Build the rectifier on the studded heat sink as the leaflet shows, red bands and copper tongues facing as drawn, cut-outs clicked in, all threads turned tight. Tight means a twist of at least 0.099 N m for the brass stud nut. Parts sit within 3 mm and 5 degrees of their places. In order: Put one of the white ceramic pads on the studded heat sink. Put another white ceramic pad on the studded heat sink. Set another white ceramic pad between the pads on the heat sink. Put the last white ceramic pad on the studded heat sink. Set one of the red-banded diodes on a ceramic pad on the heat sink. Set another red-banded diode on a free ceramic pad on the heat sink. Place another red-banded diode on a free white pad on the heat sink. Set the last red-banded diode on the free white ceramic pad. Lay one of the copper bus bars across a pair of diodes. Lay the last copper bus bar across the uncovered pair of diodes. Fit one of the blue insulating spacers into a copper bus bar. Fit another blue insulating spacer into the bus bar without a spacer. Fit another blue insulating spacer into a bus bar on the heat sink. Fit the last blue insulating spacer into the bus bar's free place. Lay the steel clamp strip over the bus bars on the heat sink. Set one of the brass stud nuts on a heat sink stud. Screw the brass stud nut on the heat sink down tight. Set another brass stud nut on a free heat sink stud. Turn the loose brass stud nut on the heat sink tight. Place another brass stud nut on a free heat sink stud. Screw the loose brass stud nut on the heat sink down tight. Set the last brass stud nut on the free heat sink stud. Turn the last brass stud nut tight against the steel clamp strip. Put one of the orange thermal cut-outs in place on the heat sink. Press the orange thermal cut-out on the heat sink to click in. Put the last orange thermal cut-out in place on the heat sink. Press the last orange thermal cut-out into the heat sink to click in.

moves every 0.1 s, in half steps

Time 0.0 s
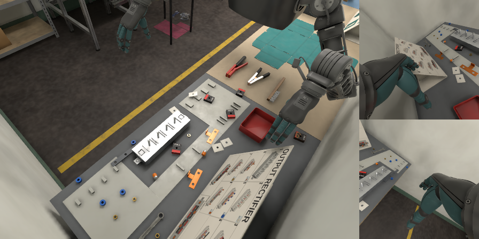C554 R460629434500600500433500425096t515488623i521606624m504606625r487607622e465607540 L582645351500600501567499574096t515512623i521394624m504394625r487393622e660651403

hold
Rm500498500
Ri498500500m500481499r500489501
Ri496500500m500456485r500458494
Ri495500500m502444462r502436467
Ri496500500m502457456r503447447
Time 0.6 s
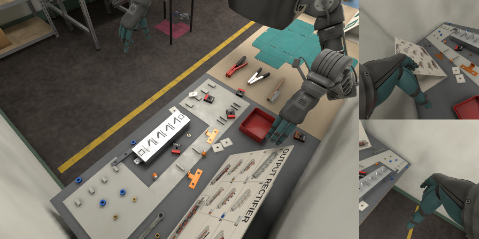C554 R460629434500600500433500425077t515488623i517605624m505554601r488552605e465607540 L582645351500600501567499574096t515512623i521394624m504394625r487393622e660651403

Rm502480467r502475456
Rr501495477
Rm500498493r500499493
Rm500500495r500500495
R500496500r500501496 L500496500
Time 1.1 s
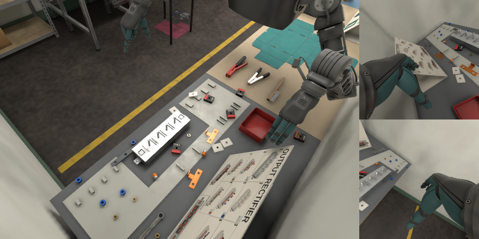C554 R460629434500600500433500425072t515488623i515605624m506543575r490539568e465607540 L582645351500600501567499574096t515512623i521394624m504394625r487393622e660651403

R500486500e500486500 L500486500e500486500
R500472500e500472500 L500472500e500472502
R500460500e500460500 L500460500e500460500
R500452500e500456498 L500452500e497456496
R500448500e500454498 L500448500e497454494
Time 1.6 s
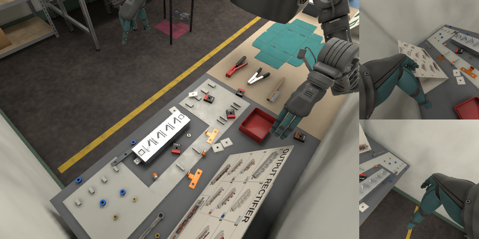C554 R460619434500600500433500425072t515488623i515605624m506543574r490540566e465599540 L582635351500600501567499574096t515512623i521394624m504394625r487393622e660644403

R500454498e500456498 L500454498e500456498
R500460500e500458500 L500460500e500458500
R500460500e500460500 L500460500e500460500
R500458500e500460500 L500458500e500460500
R500458500e500460500 L500458500e500460500
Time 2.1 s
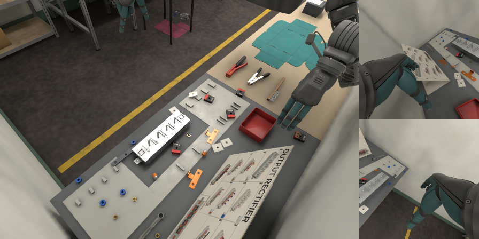C554 R460608434500600500433500425072t515488623i515605624m506543574r490540566e465587539 L582624351500600501567499574096t515512623i521394624m504394625r487393622e660632402

R500460500e500460500 L500460500e500460500
R500464500e500460500 L500464500e500462502
R500462500e500460500 L500464500e500460502
R500460500e500458500 L500460500e500458500
R500460500e500460500 L500458500e500458500
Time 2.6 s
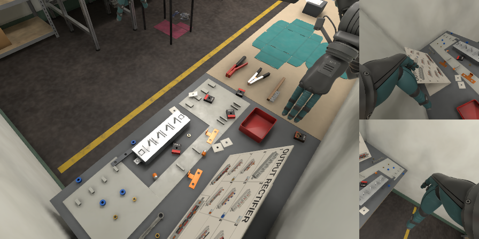C554 R460597434500600500433500425072t515488623i515605624m506543574r490540566e465576540 L582613351500600501567499574096t515512623i521394624m504394625r487393622e660621402

R500466500e500462502 L500466500e503462504
R500478500e500472502 L500480500e503472506
Re500488502
hold
hold
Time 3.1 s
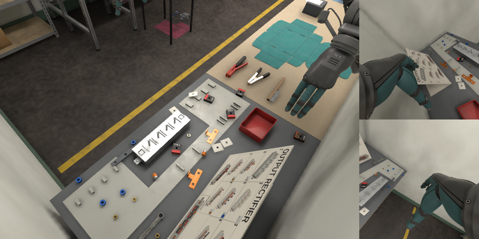C554 R460593434500600500433500425072t515488623i515605624m506543574r490540566e465571540 L582610351500600501567499574096t515512623i521394624m504394625r487393622e661615403

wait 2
R500500500
R506504497500500498500
R513510492496500491500
R526516485493502483500
R539522479490504475500e501510496
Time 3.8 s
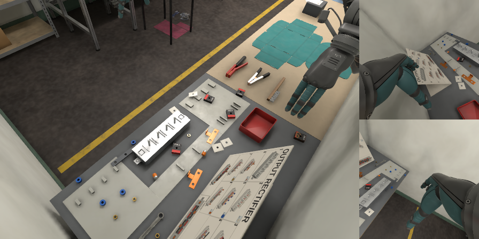C554 R463595432507600498433503426072t515488623i515605624m506543574r490540566e465572539 L582609351500600501567499574096t515512623i521394624m504394625r487393622e660615403

R552528473486504468500e501508496
R563534468484506458500e502518500
R575536466485510448500e504526497
R587534464485514440500e505528493
R595530461486518431500e507534493
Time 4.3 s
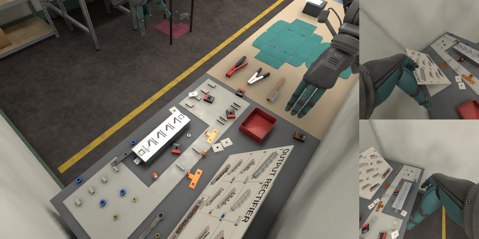C554 R483603423546587483432522430072t515488623i515605624m506543574r490540566e466577538 L582609351500600501567499574096t515512623i521394624m504394625r487393622e660615403

R599524462486522421500e508536497
R601514464491528412500e509538496
R599504464497532403500e511542496
R593494465501536392500e514546498
R581488465508540385500e516550499
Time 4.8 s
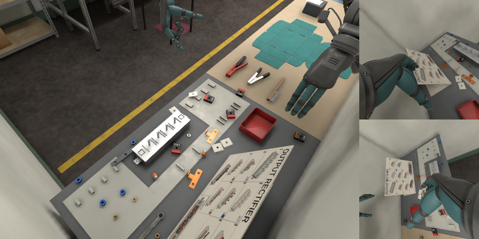C554 R511604413588525459454570445072t515488623i515605624m506543574r490540566e469588536 L582609351500600501567499574096t515512623i521394624m504394625r487393622e660615403

R567480464515542378500e518552499
R548478463519542369500e522554498
R528480465525544364500e524554500
R508490466531544363500e529556501
R492504469533542362500e531556501
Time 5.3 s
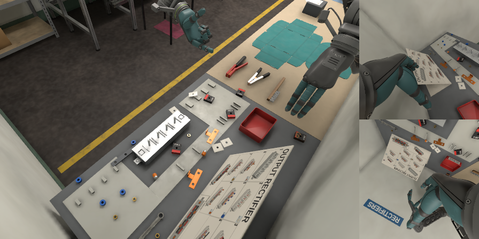C554 R521596402540449424541584465072t515488623i515605624m506543574r490540566e475602536 L582609351500600501567499574096t515512623i521394624m504394625r487393622e660615403

R481522475533540366500
R478542481536538370500
R482560489537538376500
R490578500540538381500
R500592510541538387500
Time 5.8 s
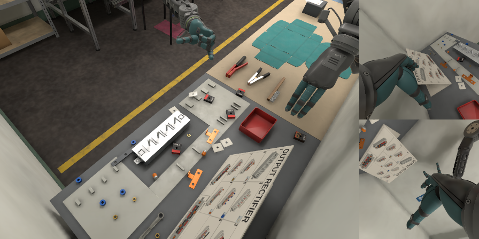C554 R513610397457484411589510456072t515488623i515605624m506543574r490540566e484615536 L582609351500600501567499574096t515512623i521394624m504394625r487393622e660615403

R512604520544536393500
R528610530545536399500
R542610541546534406500e538536506
R555606549548532414500e533530504
R563596556548530425500e533526504
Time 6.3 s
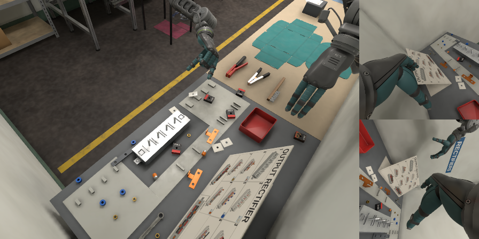C554 R522642407454564439554466423072t515488623i515605624m506543574r490540566e494626538 L582609351500600501567499574096t515512623i521394624m504394625r487393622e660615403

R568584561547526431500e532526507
R570572563546524439500e530522507
R568558563544520448500e527520505
R567546559539518457500e525516504
R560536554534516464500
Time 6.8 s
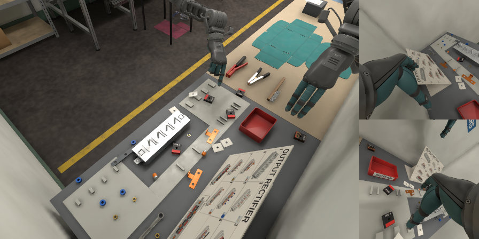C554 R542661426490597480519482404072t515488623i515605624m506543574r490540566e502632539 L582609351500600501567499574096t515512623i521394624m504394625r487393622e660615403

R551526546529512470500
R539518538524508477500
R530512529518506485500
R518506519512504490500
R508504509
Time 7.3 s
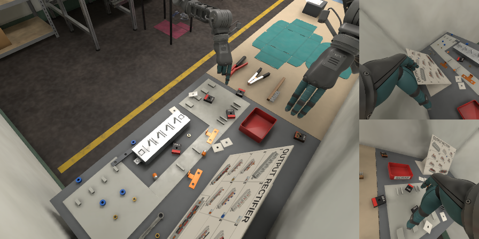C554 R553666436508600500510499400072t515488623i515605624m506543574r490540566e507635541 L582609351500600501567499574096t515512623i521394624m504394625r487393622e660615403

hold
hold
hold
Rt500511501i500484500 L478516512499506506500
Ri500483499 L454532524498512513500
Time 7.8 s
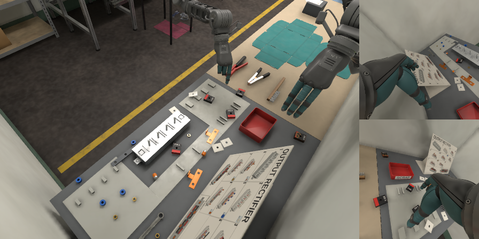C554 R553666436509600501510500400062t515493624i515596625m506543574r490540566e507635541 L579612352497600500569502572096t515512623i521394624m504394625r487393622e660616404

Rt500513501i500485496 L439542535497516519500
Rt500510497i500487484 L434542538496516523500
Rt500511491i499495493 L431544547496516525500
Rt501513484i500497493 L427542556499516529500
Rt501511490i500499500 L424538566500516533500
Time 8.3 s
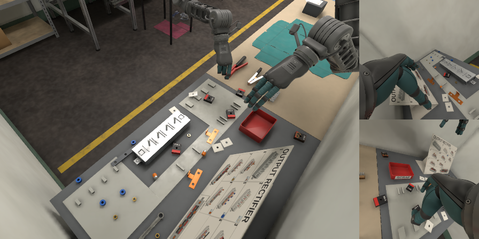C554 R553666436509600501510500400035t516513613i515582614m506543574r490540566e507635541 L559623365474597500576520561096t515512623i521394624m504394625r487393622e657627415

Rt500513502i502485493m500500498r500500498 L422534575498516537500
Rt499498501i500498495m501500500r501500500 L424526587499514543500
Rt499500497i500500501r501500500 L429518592500512547500
Rt500495493i499507500m500500501r500500501 L437504594501508551500
Rt500498494i500503499 L445490593503502554500
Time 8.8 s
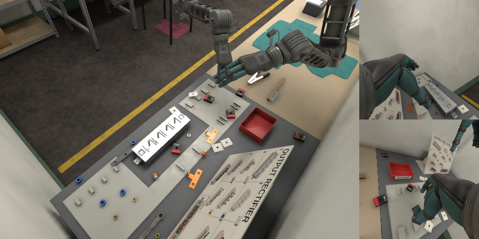C554 R553666436509600501510500400030t515516610i515578611m506543574r490540566e507635541 L539626389437578504567551554096t515512623i521394624m504394625r487393622e656639437

L459476589504498556500e498526614
L473466580503492554500e503516607
L489458565505486552500e517504586
L503452552507484550500
L515452540506482546500
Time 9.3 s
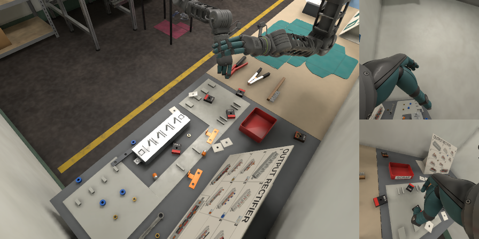C554 R553666436509600501510500400032t516514608i516579609m506543574r490540566e507635541 L534614406408540498530572562096t515512623i521394624m504394625r487393622e658642464

R500500500 L522454531505480542500
L526458522505478538500
L529464513506480532500
L519478505503488518500
hold
